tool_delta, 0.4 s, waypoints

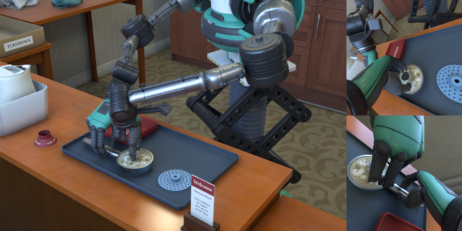R -193 655 1034, -2 100 -1, -59 -2 -80, 19, tips 17 31 123, 25 65 124, 11 65 124, -10 42 56, -22 42 51. L -109 621 970, -1 100 0, 1 0 -100, 40, tips 15 -19 124, 24 -74 126, 6 -75 125, -10 -41 63, -22 -39 56. Base. Camera 680, 0 47 88, 100 1 0

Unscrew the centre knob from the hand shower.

R499499512501500500485t505544476i496478492m494477489r500500500l500500500 L499500502501501603501t500500500i500500500m500500500r500501503l500500503 B500500500
